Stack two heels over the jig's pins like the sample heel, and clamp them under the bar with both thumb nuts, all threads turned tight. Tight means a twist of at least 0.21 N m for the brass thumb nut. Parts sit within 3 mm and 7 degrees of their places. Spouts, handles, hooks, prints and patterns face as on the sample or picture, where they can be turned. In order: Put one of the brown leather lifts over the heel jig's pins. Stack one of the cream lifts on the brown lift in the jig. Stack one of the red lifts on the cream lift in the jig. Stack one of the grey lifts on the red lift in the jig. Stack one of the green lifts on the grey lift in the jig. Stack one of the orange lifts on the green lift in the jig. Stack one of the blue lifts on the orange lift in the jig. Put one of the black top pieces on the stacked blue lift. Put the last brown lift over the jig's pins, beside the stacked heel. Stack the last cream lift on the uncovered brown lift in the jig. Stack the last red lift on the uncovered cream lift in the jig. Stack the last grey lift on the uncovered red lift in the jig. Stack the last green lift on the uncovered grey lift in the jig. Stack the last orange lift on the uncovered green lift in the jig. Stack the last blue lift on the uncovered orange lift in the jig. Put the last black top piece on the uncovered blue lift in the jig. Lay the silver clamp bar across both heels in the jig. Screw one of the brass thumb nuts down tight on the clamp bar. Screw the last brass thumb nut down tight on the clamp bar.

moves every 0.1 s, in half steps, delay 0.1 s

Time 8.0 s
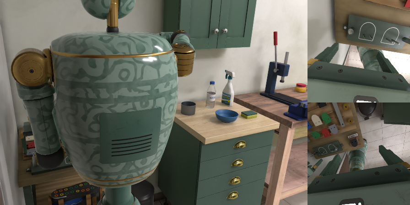C520 R458601570500600500592500538110e530541565 L379655509500600500593500536110e412628450

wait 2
B501499495
B502497487
R502500501 B503495476
B504493465
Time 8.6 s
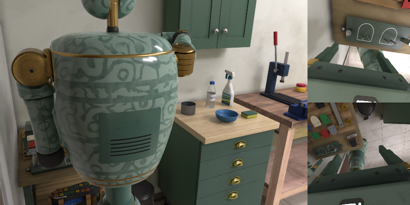C520 R461601571500600500593500536110e532541565 L381655512500600500594500534110e412628452

B505491455
B506489446
B506488438
B507487432
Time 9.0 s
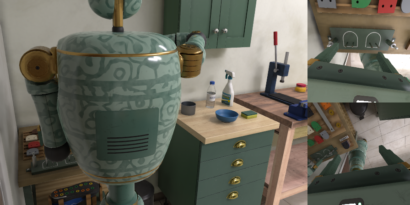C520 R480601575500600500597500523110e548541559 L392656527500600500598500521110e415628462

B508485426
L501498498 B509484422
B509484419
B509483418
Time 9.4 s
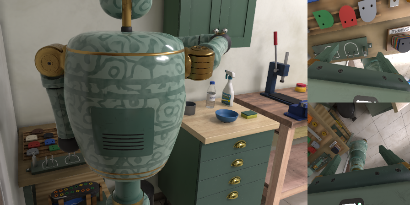C520 R510601575500600500600500501110e572541545 L414655548500600500600500499110e421628479

B509483418
B508484420
B508485424
R498498498 B508485428
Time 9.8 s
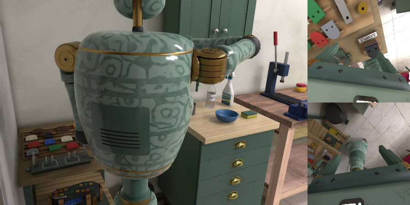C520 R542601567499600500597501477110e595541524 L442655564500600500597500475110e433628495

B507486434
B506488441
B506490449
B505492458
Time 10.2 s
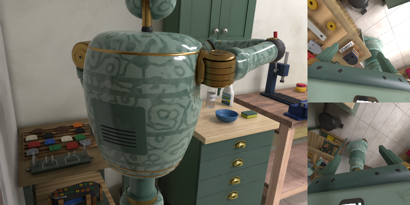C520 R565601556499600500591501459110e610541502 L467655571500600500590500457110e445628506

B504494468
B502496479
B501498490
hold
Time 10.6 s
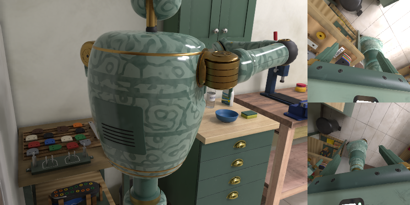C520 R575601550499600500588501452110e615541491 L478655573500600500587500450110e452628511

hold
hold
hold
hold
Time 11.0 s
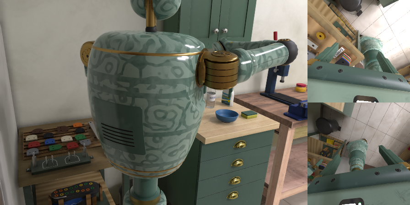C520 R574601550500600500588500452110e615541490 L477655573500600500587500450110e452628511

hold
hold
E503499
E519495
E547487
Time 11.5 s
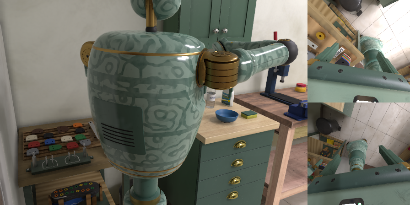C520 R574601550500600500587500452110e615541490 L478655573500600500587500450110e452628511

E581478
E612470
E636463
E650459
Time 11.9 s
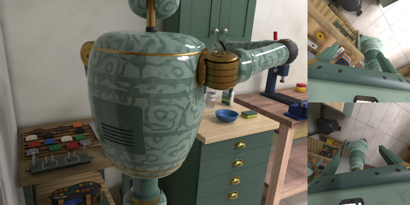C520 R574601550500600500587500452110e615541490 L478655573500600500587500450110e452628511

E653458
E645461
E626466
E597474
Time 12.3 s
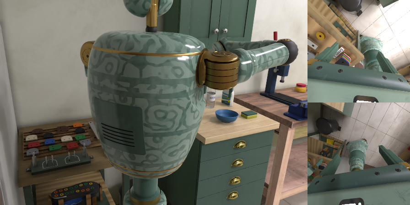C520 R574601550500600500587500452110e615541490 L478655573500600500587500450110e452628511

E561484
hold
hold
hold
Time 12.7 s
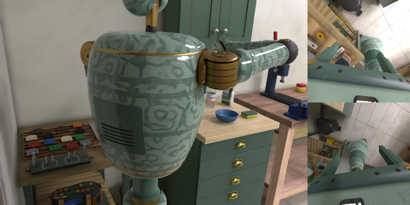C520 R574601550500600500587500452110e615541490 L478655573500600500587500450110e452628511

hold
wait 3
L497498505
L487494519503498503500
L473488542509494508500e499498527
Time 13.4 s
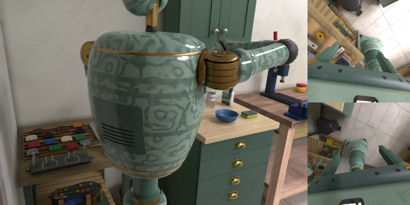C520 R574601550500600500587500452110e615541490 L478655573500600500586500450110e453628511

L458478568513490512500e501496544
L441466591516486515500e501492562
L423450609519482518500e501486578
L405434622521478521500e499480591
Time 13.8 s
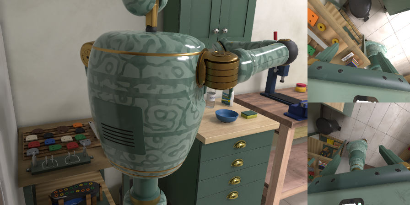C520 R574601550500600500587500452110e615541490 L469651587492599508589510456110e453627520

L389416628525472523500e498470602
L370396625525468523500e496458609
L356378614523464520500e493444614
L346368597519460518500e490430617
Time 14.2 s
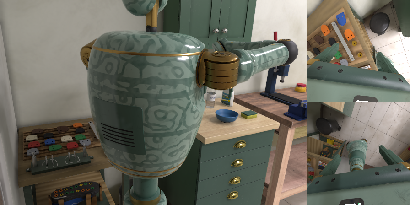C520 R574601550500600500587500452110e616541490 L446635613474595520593530477110e453621541

L337362575516456515500e488416614
L335362548512456508500e481406606
L337370519507458502500e476396598
L344386494503460495500e470390584
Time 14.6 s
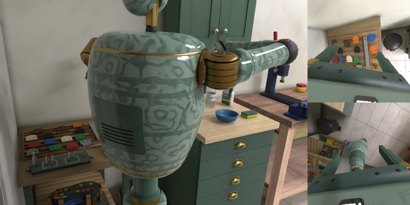C520 R574601550500600500587500452110e616541490 L418610629461590520592539505110e451603565

L359404474499464490500e465386570
L375424463497470484500e463386556
L394444454494476478500e460388542
L413462451495484476500e455396531
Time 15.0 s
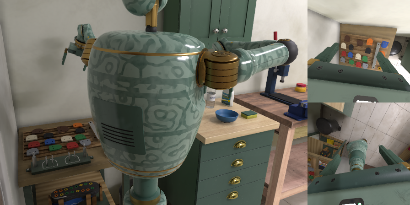C520 R574601550500600500587500452110e616541490 L384587626464593508589532532110e444579581

L430476452493490474500e458404518
L445486458493496474500e460416508
L460492463496502474500e460426503
L472498471497504479500e465442499
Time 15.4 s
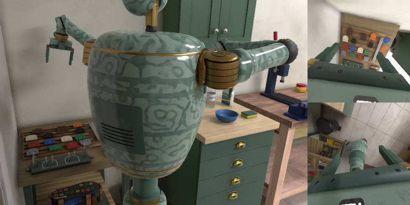C520 R574601550500600500587500452110e615541490 L368581617483598501591516539110e435558585

L480500477498504483500e469448498
L487500485498504486500e476464494
L491500489501504489500e478474496
L496500493500504494500e489482499
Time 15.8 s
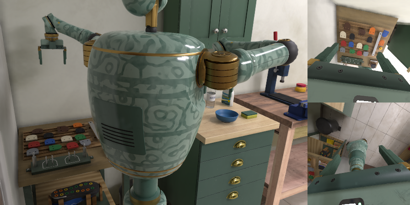C520 R574601550500600500587500452110e615541490 L364581612496600500593504536110e428547585

Le500494500
L500498500500500500500
L500500500
hold
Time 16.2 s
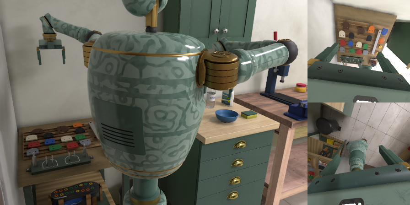C520 R574601550500600500588500452110e615541490 L363581611500600500594500534110e427545584

hold
R500504500 L500502500
R500512500e500506500 L502510499e501510502
R500522500e501512502 L502522499e503520503
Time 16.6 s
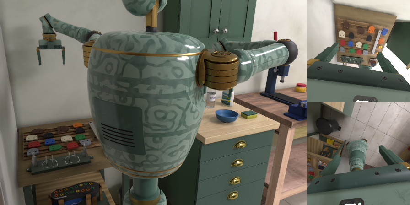C520 R574601550500600500587500452110e615541490 L363581611500600500594500534110e427546584

R499530498e501522502 L500530500e503526503
R500538500e503530503 L500538500e504530505
R500548497e503540503 L499546498e504542505
R502552499e504544505 L500552500e502548506
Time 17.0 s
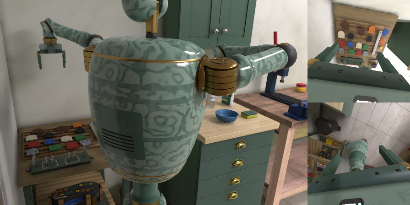C520 R574608550500600500588500452110e616546491 L363588611500600500594500534110e428551585

R500548500e504542505 L500548500e502546506
R500544500e504542505 L500544500e502542506
R500542500e504542505 L500542497e505542506
R502542499e504542505 L500542497e504542507
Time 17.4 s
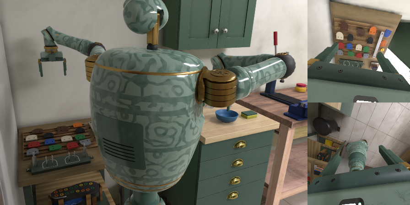C520 R574618550500600500588500452110e617555492 L363599612500600500594500534110e428561586

R502544499e504542505 L500542500e504542507
R499548498e505544506 L500546500e504546507
R499548498e505546506 L500548500498500501500e505546509
R500546500e505546506 L500548500e505548509
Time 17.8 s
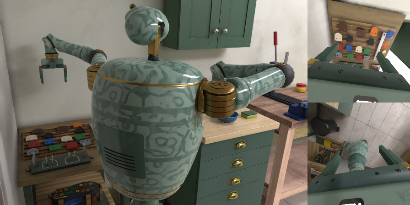C520 R574628550500600500587500451110e618564492 L363608612500600500594500534110e429570588

R500542500e505542506 L502542499e502544509
R500536500498500501500e505536506 L500534497e501536507
R499534498e505534506 L499534498e501534507
R500536500e507538505 L499536498e499538508
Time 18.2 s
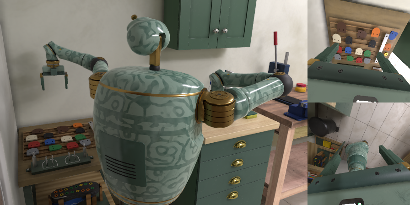C520 R574637550499600500587500452110e619573494 L363617612499600499594501534110e430579589

R500538500e508540506 L500538500e502538509
R500542500e508542506 L500542500e504542510
R500544497e508544506 L502544499e504544510
R500540497e508540506 L500540497e502540509
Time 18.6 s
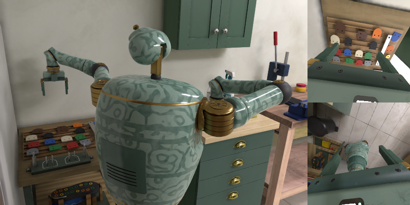C520 R574646550499600499587500452110e620581495 L363626612499600499594501534110e430587591

R500534500e508534506 L499534498e502534509
R500538500e509540508 L499536498e501538510
R500542500e509544508 L500542500e502542511
R500544500e509542508 L502544499e504542510
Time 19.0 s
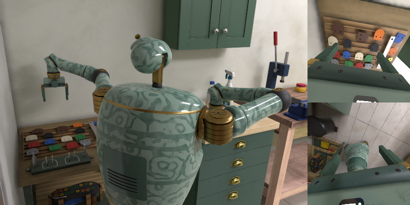C520 R574654550499600499588500452110e622590496 L363634611499600499594501534110e431596593

R499536498e508536506 L500536497e502536509
R499526498e508530506 L499528498e501528507
R499526498e508528506 L499528498e499528508
R499528498e508530506 L500528500e501528510
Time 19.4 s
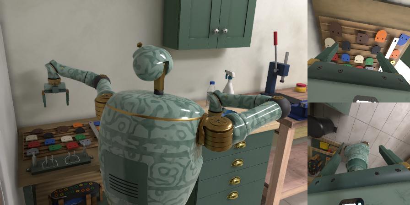C520 R574662550499600500587500452110e624597498 L363642611499600499594501534110e432603595

R499524498502500499500e508530506 L499522498e501526510
R500512497 L500512497502500499500
L499504496
hold
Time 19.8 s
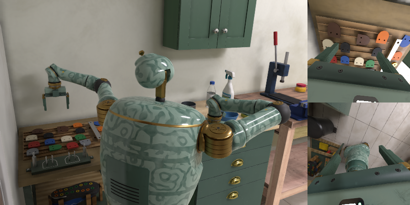C520 R574667550500600500587500452110e625603499 L363647612500600500594500534110e432608597

hold
L501502502
hold
R500500500 L495504497500500500493
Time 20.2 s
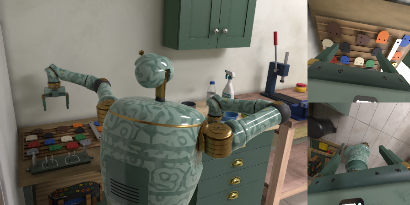C520 R574667550500600500587500452110e625603499 L363647611500600500594500534110e432608597

L477518491
L456536485500500500489
L436552478
L425560472500500500489
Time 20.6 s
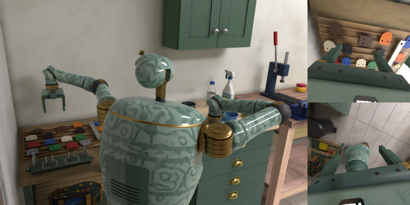C520 R574667550500600500587500452110e625603499 L358651610500600500594500534092e427610596

L421562470
L424560473501500502493
L432552477
L447540482
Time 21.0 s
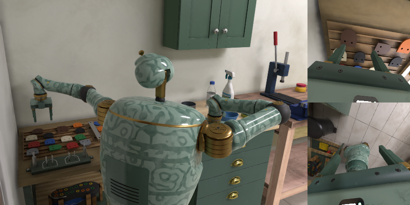C520 R574667550500600500587500452110e625603499 L343664605501600500594499534074e412617589

L470522489
hold
hold
hold
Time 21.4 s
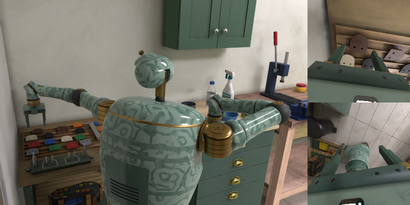C520 R574667550500600500587500451110e625603499 L335670602500600500594500534074e405619584

L500520497500500500496
L500540497
L500544500
L500536500
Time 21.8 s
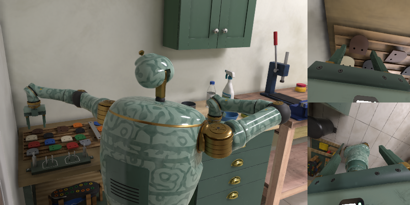C520 R574667550500600500587500452110e625603499 L336674602500600500594500534070e405622584

L500520497
L500506497
hold
L500500500501500502482
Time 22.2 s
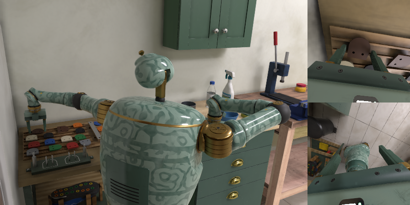C520 R574667550500600500587500452110e625603499 L336679602500600500594500534070e405624584

hold
hold
hold
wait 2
L500478497
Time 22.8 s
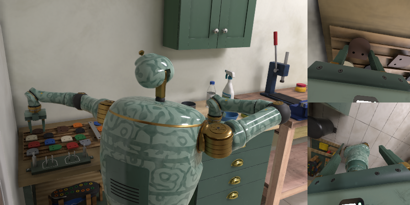C520 R574667550500600500587500451110e625603499 L336679602500600500594500534057e406624584

L503454492
L518444469
L534448441499498498500
L545464421
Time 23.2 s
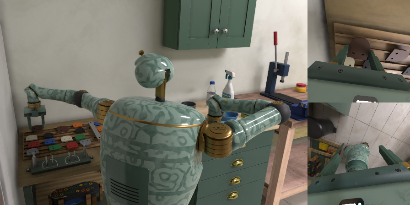C520 R574667550500600500587500452110e625603499 L337671599499600501594500534057e408621586

L552482410497498500500
L555492405497496500500
L557494403
L555494402497498497500
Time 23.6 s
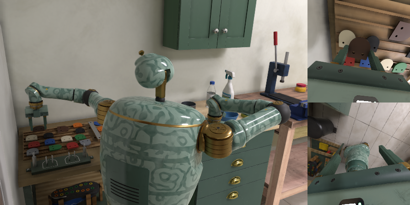C520 R574667550500600500587500451110e625603499 L347666582499600501593501536057e418622592

L554494403497498497500
L554494403499496498500
L557494403
L557494403499498498500
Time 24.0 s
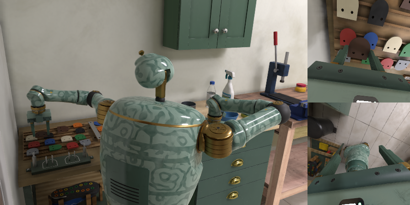C520 R574667550500600500587500452110e625603499 L358665562499600501592501538057e422625593

L554494403497496497500
L554494403
L554494403499498498500e465520480
L554496403499496498500
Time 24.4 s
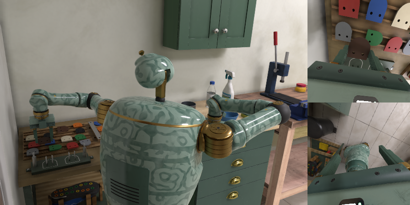C520 R574667550500600500587500452110e625603499 L368664545500600501592500540057e419627592

L552498407
L545506421
L534512439
L518508466
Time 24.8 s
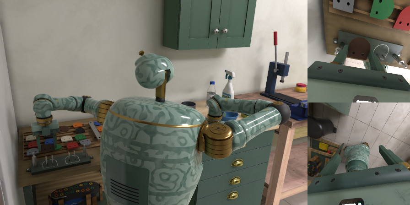C520 R574667550500600500587500452110e625603499 L380664524500600501591500541057e410630586

L507502486
L500500497
hold
hold
hold
